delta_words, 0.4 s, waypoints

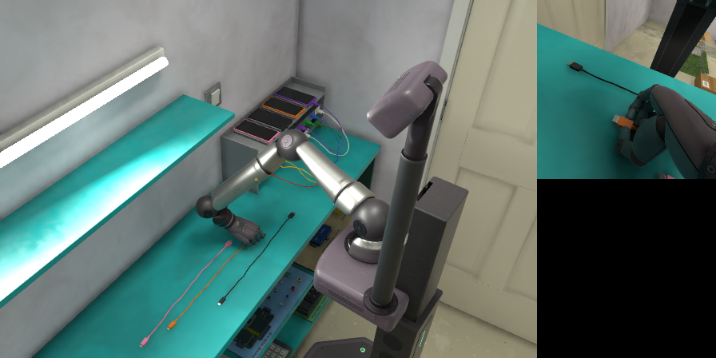R -39 1369 1325, 19 90 40, 90 0 -43, 4, tips 18 32 105, 18 60 107, 6 44 72, -10 40 64, -21 39 58. Base. Camera 2165, 1 64 77, 100 -1 0

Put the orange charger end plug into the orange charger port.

R up 13 tipaway 0 close 4t501513494i503487493m500500495r500500495l501500496
